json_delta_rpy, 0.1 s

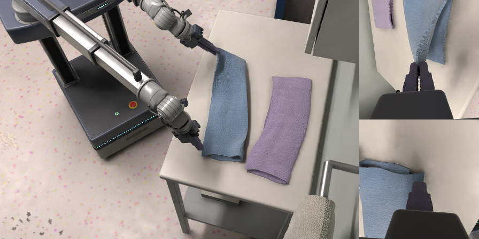R 870 86 850, 24 24 -94, -60 -73 -33, 0. L 594 331 906, 41 57 -71, -38 -60 -71, 3. Camera 1419 -190 2105, -47 19 -86, 51 86 -9

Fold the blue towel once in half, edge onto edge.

{"right": {"position": {"x": 1.2, "y": 3.6, "z": -3.2}, "rotation": {"roll": -2.2, "pitch": 2.3, "yaw": 0.3}}, "left": {"grip": 0.00}}
